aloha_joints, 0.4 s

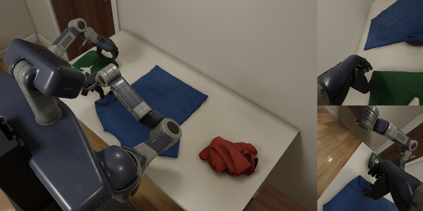R joints -19 67 -61 85 56 -73 0, 321 263 957, 8 7 -99, 0 100 7, 46, tips 15 16 125, 21 77 126, 4 78 126, -13 78 122, -28 80 109. L joints 69 68 -63 59 88 -77 -70, 539 481 892, 12 11 -99, -67 74 0, 40, tips 15 -20 125, 21 -74 125, 4 -74 125, -13 -75 122, -28 -76 110. Torso joints 534. Base. Camera -88 -536 1897, 45 46 -77, 71 -70 0
[1.208, 1.195, -1.096, 1.038, 1.528, -1.346, -1.219, 0.41, 0.015, -0.020, 0.125, 0.021, -0.074, 0.125, 0.004, -0.074, 0.125, -0.013, -0.075, 0.122, -0.028, -0.076, 0.110, -0.336, 1.164, -1.068, 1.481, 0.980, -1.268, 0.004, 0.48, 0.015, 0.016, 0.125, 0.021, 0.077, 0.126, 0.004, 0.078, 0.126, -0.013, 0.078, 0.122, -0.028, 0.080, 0.109, 0.534, 0.000, 0.000, 0.000]

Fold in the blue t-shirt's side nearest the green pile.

[1.207, 1.195, -1.096, 1.037, 1.528, -1.346, -1.219, 0.41, 0.014, -0.019, 0.124, 0.021, -0.074, 0.125, 0.004, -0.075, 0.125, -0.013, -0.075, 0.122, -0.028, -0.076, 0.110, -0.306, 1.159, -1.185, 1.515, 1.127, -1.248, -0.038, 0.48, 0.015, 0.016, 0.125, 0.021, 0.077, 0.126, 0.004, 0.078, 0.126, -0.013, 0.078, 0.122, -0.028, 0.081, 0.109, 0.535, 0.000, 0.000, 0.000]
